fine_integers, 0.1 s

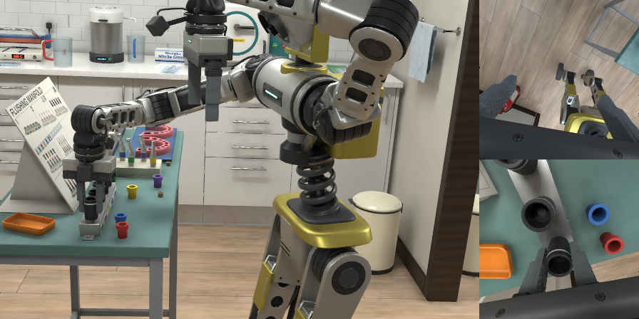R 498 -115 62, 0 0 -100, -93 36 0, 29. L 338 272 389, 0 0 -100, 0 -100 0, 110. Base. Camera 595 1270 626, -30 -91 -30, -95 30 5
49837,-11538,6225,17709,-25940,-46,2929,33830,27219,38929,31414,19,1,11000,0,0,0

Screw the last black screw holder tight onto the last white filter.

49838,-11533,6625,17615,-26001,-38,21,33793,27221,38937,31415,19,9,11000,-1,0,-2
